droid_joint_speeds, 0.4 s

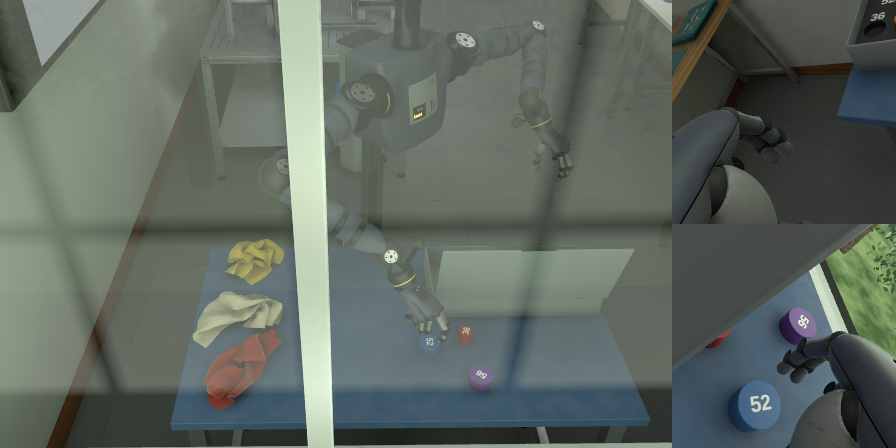R joints 63 82 -96 107 44 -29 48, 472 -412 72, 0 0 -100, 100 8 0, 72, tips 15 3 124, 24 90 126, 6 90 125, -10 40 66, -21 39 59. L joints 66 82 -91 140 32 -62 74, 397 281 163, 0 0 -100, -100 1 0, 60, tips 15 -9 124, 24 -84 125, 7 -85 125, -10 -40 66, -21 -39 60. Torso joints 762. Base. Camera 1127 -1390 1272, -56 57 -60, 72 69 -2

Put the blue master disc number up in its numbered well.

[0.06, -0.11, -0.06, -0.10, 0.06, 0.01, -0.03, 0.25, 0.000, 0.000, 0.000, 0.000, 0.000, 0.000, 0.000, 0.000, 0.000, 0.000, 0.000, 0.000, 0.000, 0.000, 0.000, 0.00, 0.00, 0.00, -0.01, -0.01, 0.00, 0.00, 0.37, 0.000, 0.000, 0.000, 0.000, 0.000, 0.000, 0.000, 0.000, 0.000, 0.000, 0.000, 0.000, 0.000, 0.000, 0.000, 0.002, 0.000, 0.000, 0.000]
